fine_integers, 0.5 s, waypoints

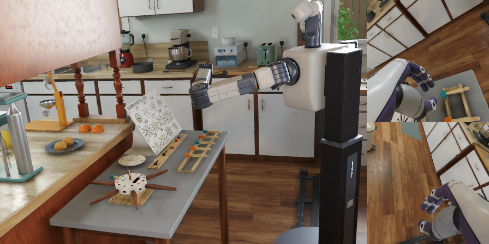R 499 -270 1016, 0 0 -100, 100 1 0, 17, tips 15 31 124, 24 63 126, 6 64 125, -10 40 66, -21 39 60. L 584 179 1013, -1 1 -100, -78 63 1, 18, tips 15 -32 123, 23 -65 125, 7 -64 124, -10 -40 65, -21 -39 59. Base. Camera -1082 1573 1593, 77 -56 -30, -60 -79 -8
49927,-27010,101597,-22146,-22279,-37,1740,1520,3089,12431,2358,6288,12571,627,6369,12517,-977,3976,6602,-2104,3877,5994,58390,17878,101263,13520,-28296,-169,1761,1543,-3176,12313,2312,-6470,12462,658,-6405,12445,-960,-4011,6489,-2130,-3889,5870,0,0,0

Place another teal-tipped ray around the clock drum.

49904,-26993,101611,-22140,-22279,-57,1764,1531,3068,12435,2356,6292,12569,625,6375,12515,-983,3976,6586,-2081,3867,6003,61618,14461,90200,9715,-29850,-44,2489,1539,-2629,12424,2333,-6638,12581,658,-6617,12544,-969,-4056,6541,-2151,-3890,5924,-4,17,1
